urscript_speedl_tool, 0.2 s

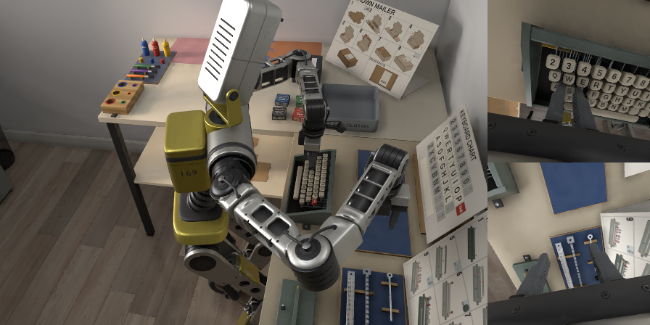R 269 870 678, 0 100 0, 98 0 -20, 60. L 155 990 1031, 0 100 0, -20 0 -98, 14. Base. Camera 1051, -5 69 72, 100 7 0

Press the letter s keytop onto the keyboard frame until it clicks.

speedl(in_tool([0.000, 0.000, 0.000, 0.00, 0.00, 0.00]), a=5) # right
rq_move(117) # right
speedl(in_tool([0.000, 0.000, 0.000, 0.00, 0.00, 0.00]), a=5) # left
rq_move(255) # left
set_base([0.000, 0.000, 0.00])
